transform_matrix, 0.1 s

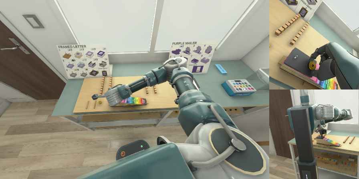R 458 -8 895, 0 0 -100, 96 -26 0, 5, tips 4 32 124, 25 60 125, 6 45 69, -10 42 62, -22 41 56. Base. Head -18 56. Camera 121 -25 1466, 53 -17 -83, -31 -95 0
matrix: 0.263 0.965 0.002 0.458 0.965 -0.263 0.002 -0.008 0.002 0.001 -1.000 0.895; gripper: 0.005; thumb: 0.004 0.032 0.124; index: 0.025 0.060 0.125; middle: 0.006 0.045 0.069; ring: -0.010 0.042 0.062; little: -0.022 0.041 0.056
base: 0.000 0.000 0.000
head: -0.319 0.977

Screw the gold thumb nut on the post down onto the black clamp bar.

matrix: 0.264 0.965 0.001 0.458 0.965 -0.264 0.002 -0.008 0.002 0.001 -1.000 0.895; gripper: 0.000; thumb: 0.016 0.041 0.121; index: 0.019 0.051 0.121
